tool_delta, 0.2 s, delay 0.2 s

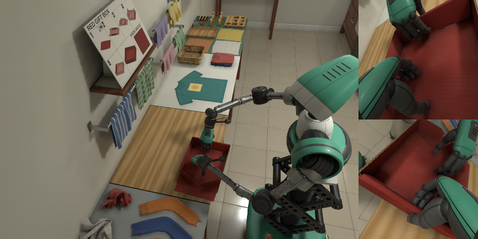R 119 1279 1116, 5 99 15, -32 16 -93, 20, tips 16 21 127, 22 56 122, 4 57 122, -14 53 115, -23 51 103. L 57 1286 953, -2 100 0, 19 0 -98, 61, tips 14 -9 124, 21 -85 125, 4 -86 125, -12 -85 122, -26 -83 111. Base. Camera 1303, -4 68 73, 100 6 0

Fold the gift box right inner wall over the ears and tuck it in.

R499495503500502500484t501514499i500497499m500493498r500498499l500500500 L500503517499501500498t501498501i500499500m500502501r500500500l499496498 B500500500
